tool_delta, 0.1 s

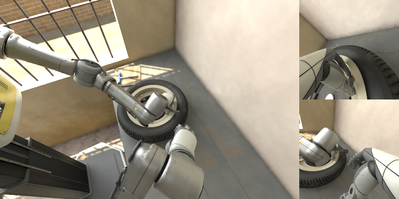R 14 512 182, -27 94 20, 59 0 80, 80, tips 11 2 134, 25 99 135, 7 99 135, -11 100 131. L 25 691 433, 0 100 1, -38 0 -93, 1, tips 18 -38 122, 19 -62 123, 7 -48 70, -11 -45 62. Base. Camera 768, -10 80 59, 99 12 0

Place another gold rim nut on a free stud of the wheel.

R499500500500500500499t500501500i500500500m500500500r500500500 L500500502500500500502t500500500i500498501r500500500 B500500500
